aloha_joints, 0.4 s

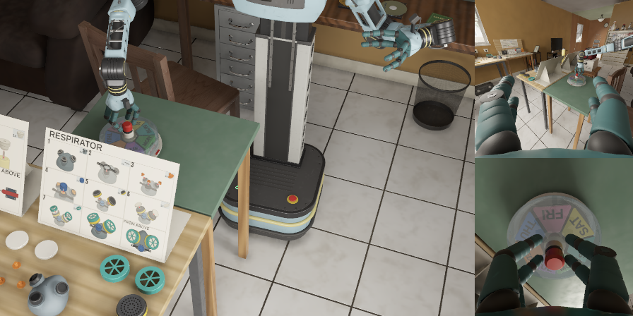R joints 51 62 -67 80 75 -75 -130, 487 -409 99, 1 0 -100, -83 56 -1, 32, tips 19 -24 131, 19 25 131, -19 25 131, -19 -25 131. L joints -25 18 67 126 127 -96 33, 290 349 396, 58 -81 -7, -81 -58 -2, 112, tips 19 66 131, 19 -66 131, -19 -66 131, -19 66 131. Torso joints 763. Base. Camera 1819 370 1451, -67 -20 -71, -28 96 0
[-0.442, 0.310, 1.165, 2.192, 2.220, -1.682, 0.580, 1.00, 0.019, 0.066, 0.131, 0.019, -0.066, 0.131, -0.019, -0.066, 0.131, -0.019, 0.066, 0.131, 0.898, 1.078, -1.176, 1.390, 1.303, -1.304, -2.263, 0.29, 0.019, -0.024, 0.131, 0.019, 0.025, 0.131, -0.019, 0.025, 0.131, -0.019, -0.025, 0.131, 0.763, 0.000, 0.000, 0.000]

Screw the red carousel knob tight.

[-0.442, 0.310, 1.165, 2.191, 2.219, -1.681, 0.580, 1.00, 0.019, 0.066, 0.131, 0.019, -0.066, 0.131, -0.019, -0.066, 0.131, -0.019, 0.066, 0.131, 0.856, 1.088, -1.134, 1.439, 1.287, -1.321, -1.626, 0.09, 0.019, -0.013, 0.130, 0.019, 0.012, 0.130, -0.019, 0.016, 0.130, -0.019, -0.014, 0.130, 0.763, 0.000, 0.000, 0.000]
